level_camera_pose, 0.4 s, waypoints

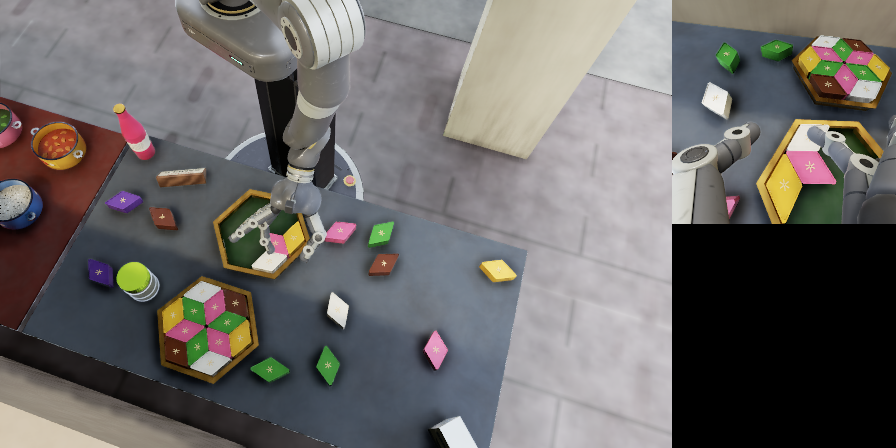R -95 1128 428, -17 70 -70, -97 0 23, 60, tips 0 -43 176, 30 124 157, 0 41 178, -30 124 157. Camera 2034, 1 92 40, 100 -2 0
R476782357483570430403500523060t500500500i500500500m500500500r500500500

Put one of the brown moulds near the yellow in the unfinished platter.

R486781357515569430402500479061t500499500
